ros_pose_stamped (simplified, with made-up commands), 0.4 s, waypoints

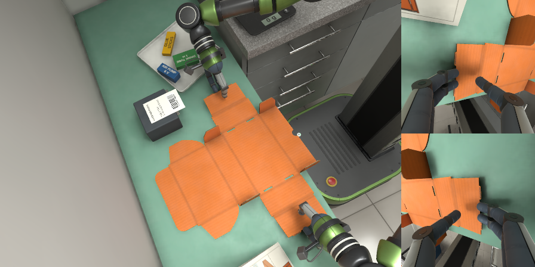R 496 -221 842, -2 42 -91, 3 -91 -42, 29, tips 0 -22 145, 12 24 147, -12 24 147. L 480 235 841, 2 -42 -91, 3 -91 42, 30, tips 0 22 145, 12 -25 147, -12 -25 147. Base. Camera 669 244 1656, -6 -40 -91, -90 42 -13
right_pose: {position: {x: 0.4960, y: -0.2210, z: 0.8425}, orientation: {x: -0.977, y: -0.016, z: 0.004, w: 0.215}}
right_gripper: {position: 0.0292}
right_thumb: {thumb_x: 0.0000, thumb_y: -0.0222, thumb_z: 0.1454}
right_index: {index_x: 0.0115, index_y: 0.0242, index_z: 0.1471}
right_middle: {middle_x: -0.0115, middle_y: 0.0242, middle_z: 0.1472}
left_pose: {position: {x: 0.4799, y: 0.2354, z: 0.8413}, orientation: {x: 0.977, y: 0.017, z: 0.005, w: 0.214}}
left_gripper: {position: 0.0301}
left_thumb: {thumb_x: 0.0000, thumb_y: 0.0221, thumb_z: 0.1454}
left_index: {index_x: 0.0115, index_y: -0.0250, index_z: 0.1471}
left_middle: {middle_x: -0.0115, middle_y: -0.0251, middle_z: 0.1472}
base: {forward: 0.0000, left: 0.0000, turn_left: 0.000}

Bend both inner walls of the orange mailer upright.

right_pose: {position: {x: 0.4946, y: -0.1915, z: 0.8753}, orientation: {x: -0.976, y: -0.017, z: 0.005, w: 0.218}}
right_gripper: {position: 0.0159}
right_thumb: {thumb_x: 0.0000, thumb_y: -0.0224, thumb_z: 0.1455}
right_index: {index_x: 0.0115, index_y: 0.0192, index_z: 0.1462}
right_middle: {middle_x: -0.0115, middle_y: 0.0179, middle_z: 0.1463}
left_pose: {position: {x: 0.4812, y: 0.2052, z: 0.8746}, orientation: {x: 0.976, y: 0.016, z: 0.002, w: 0.219}}
left_gripper: {position: 0.0167}
left_thumb: {thumb_x: 0.0000, thumb_y: 0.0224, thumb_z: 0.1455}
left_index: {index_x: 0.0115, index_y: -0.0176, index_z: 0.1459}
left_middle: {middle_x: -0.0115, middle_y: -0.0187, middle_z: 0.1458}
base: {forward: -0.0001, left: 0.0002, turn_left: 0.000}
